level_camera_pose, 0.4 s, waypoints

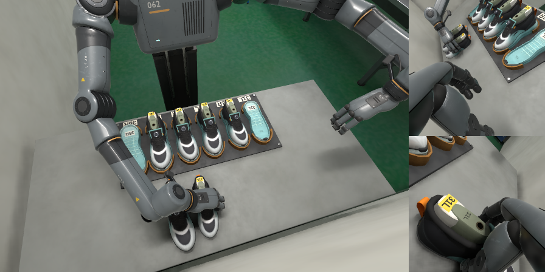R 15 761 152, 2 100 -8, 97 0 25, 49, tips 17 13 124, 26 78 125, 6 79 124, -15 79 121. L 474 560 378, 12 99 5, 93 -13 34, 59, tips 17 -8 124, 27 -84 125, 6 -84 125, -16 -85 121. Base. Camera 796, 1 87 49, 100 -1 0
R504690288502600492597500525049t500500500i500500500m500500500r500500500 L619640345512599505593487534059t500500500i500500500m500500500r500500500 B500500500

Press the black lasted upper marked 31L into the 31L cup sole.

R505683289502600492597500525034t503542487i498476494m500485496r500494499
